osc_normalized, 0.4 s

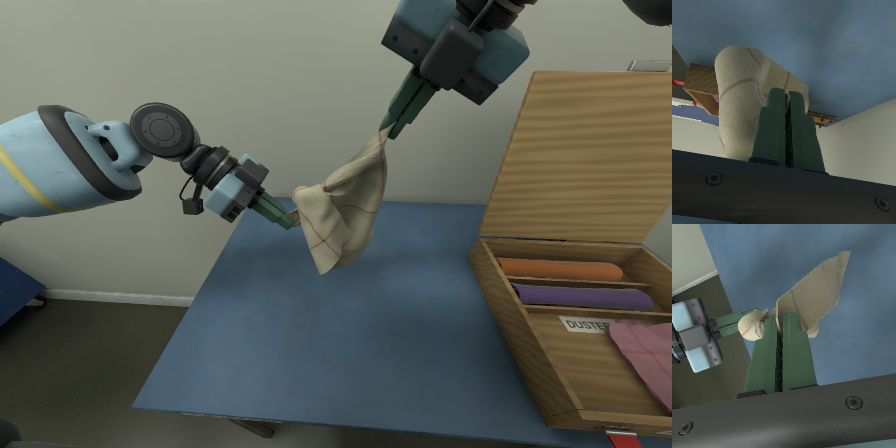R 504 -38 354, 31 37 -87, -8 -91 -41, 2. L 504 121 184, -1 -71 -71, 100 0 -1, 2. Base. Head 5 42. Camera 207 7 450, 74 6 -67, 9 -100 0

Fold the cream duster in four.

[0.094, 0.122, 0.034, -0.076, -0.262, 0.308, 1.00, 0.106, -0.029, -0.080, -0.207, 0.002, 0.001, 0.99, 0.000, 0.000, 0.000, 0.000, 0.000]
